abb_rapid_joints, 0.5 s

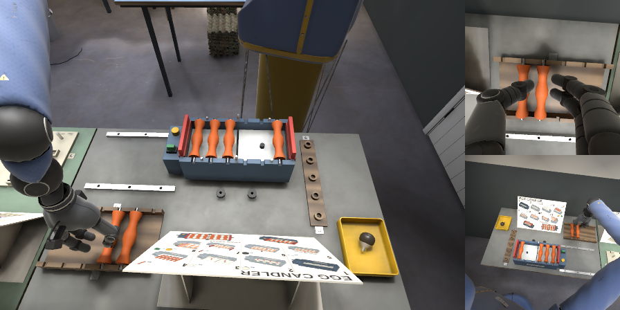R joints 104 33 -120 77 -61 11 -151, 969 -286 917, 17 6 -98, 30 -95 -1, 30, tips 0 -27 176, 15 26 178, -15 26 178. Torso joints 696. Base. Camera 1013 113 1570, -52 -20 -83, -34 94 -2
MoveAbsJ [103.8,33.3,-120.1,77.5,-60.5,11.3,-151.1], vmax, fine, tool0;
g_MoveTo 30.4;
Set_thumb [0.0,-27.1,176.3];
Set_index [15.2,25.7,178.4];
Set_middle [-15.2,25.8,178.0];
Set_torso [696.1];
Set_base [0.0,0.0,0.0];

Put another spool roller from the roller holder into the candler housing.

MoveAbsJ [102.1,33.0,-120.3,76.8,-58.8,9.7,-151.3], vmax, fine, tool0;
g_MoveTo 30.3;
Set_thumb [0.0,-26.4,176.3];
Set_index [15.2,26.2,178.4];
Set_middle [-15.2,25.8,177.9];
Set_base [0.1,0.0,0.0];
